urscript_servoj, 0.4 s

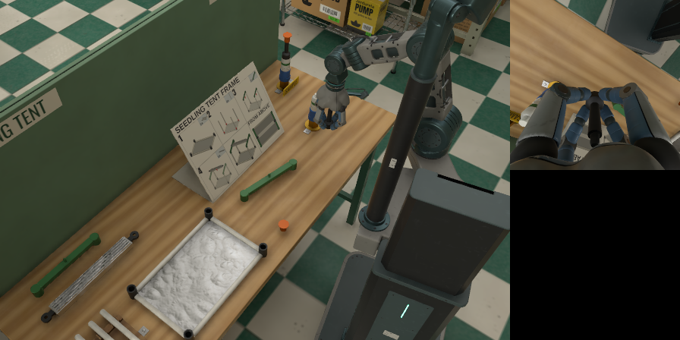R joints -30 -49 13 118 0 49 -72, 268 410 165, 0 0 -100, -87 49 0, 25, tips 0 -23 157, 22 0 157, 0 22 158, -23 0 157. Torso joints 588. Base. Camera -911 157 1336, 58 26 -77, 41 -91 0
servoj([-0.5207, -0.8545, 0.2256, 2.0608, -0.0023, 0.8532, -1.2575])
rq_move(214)
set_thumb([0.000, -0.023, 0.157])
set_index([0.022, 0.000, 0.157])
set_middle([0.000, 0.022, 0.158])
set_ring([-0.023, 0.000, 0.157])
set_torso([0.588])
set_base([0.000, 0.000, 0.0000])

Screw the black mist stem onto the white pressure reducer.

servoj([-0.4690, -0.7374, 0.4897, 1.5521, 0.0004, 1.0976, -2.3494])
rq_move(238)
set_thumb([0.000, -0.009, 0.151])
set_index([0.004, 0.000, 0.147])
set_middle([0.000, 0.001, 0.146])
set_ring([-0.004, 0.000, 0.148])
set_base([0.000, 0.000, -0.0001])
